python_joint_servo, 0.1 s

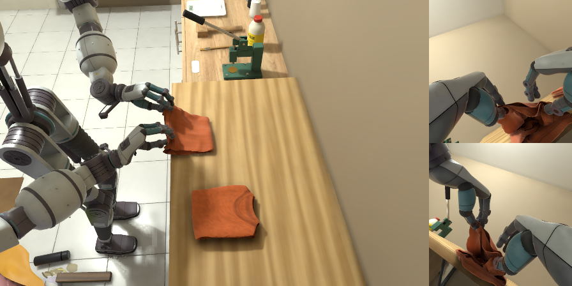R joints -12 35 -47 112 -123 -46 130, 375 -40 58, 88 28 -38, 35 15 92, 23, tips 21 37 153, 30 81 155, 6 79 155. L joints 10 50 -74 121 -94 -63 113, 380 67 93, 84 -25 -48, -45 14 -88, 0, tips 22 -52 151, 29 -71 154, 6 -70 153. Torso joints 568. Base. Camera 495 -731 922, 4 60 -80, 100 -7 0
right.servo_j([-0.213, 0.616, -0.813, 1.952, -2.145, -0.802, 2.265])
right.gripper.move(0.023)
right.move_thumb(0.021, 0.037, 0.153)
right.move_index(0.030, 0.081, 0.155)
right.move_middle(0.006, 0.079, 0.155)
left.servo_j([0.173, 0.874, -1.298, 2.115, -1.632, -1.098, 1.978])
left.gripper.move(0.000)
left.move_thumb(0.022, -0.052, 0.151)
left.move_index(0.029, -0.071, 0.154)
left.move_middle(0.006, -0.070, 0.153)
torso.move(0.568)
base.move(0.000, 0.000, 0.000)

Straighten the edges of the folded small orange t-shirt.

right.servo_j([-0.231, 0.598, -0.798, 1.951, -2.139, -0.796, 2.239])
right.gripper.move(0.014)
right.move_thumb(0.021, 0.041, 0.153)
right.move_index(0.030, 0.075, 0.155)
right.move_middle(0.006, 0.073, 0.155)
left.servo_j([0.172, 0.874, -1.299, 2.114, -1.632, -1.099, 1.979])
left.move_thumb(0.025, -0.075, 0.141)
left.move_index(0.029, -0.051, 0.146)
left.move_middle(0.006, -0.064, 0.151)
